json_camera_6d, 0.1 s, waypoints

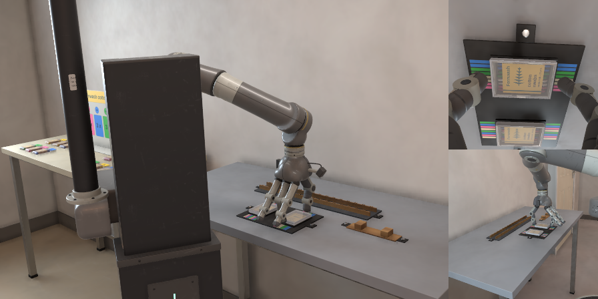R 213 185 1463, 5 97 24, -71 20 -68, 93, tips 0 -59 176, 30 123 158, 0 57 178, -30 124 158. Base. Camera 580, -5 -97 -24
{"arm": {"position": [0.213, 0.185, 1.463], "rotation": [0.704, 0.138, -0.697, -0.709, 0.199, -0.677], "gripper": 0.093, "thumb": [0.000, -0.059, 0.176], "index": [0.030, 0.123, 0.158], "middle": [0.000, 0.057, 0.178], "ring": [-0.030, 0.124, 0.158]}, "base": [0.000, 0.000, 0.000]}

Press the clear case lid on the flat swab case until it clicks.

{"arm": {"position": [0.212, 0.172, 1.458], "rotation": [0.703, 0.136, -0.698, -0.710, 0.192, -0.677], "gripper": 0.094, "thumb": [0.000, -0.060, 0.176], "index": [0.030, 0.125, 0.156], "middle": [0.000, 0.056, 0.178], "ring": [-0.030, 0.126, 0.157]}, "base": [0.001, 0.000, 0.000]}
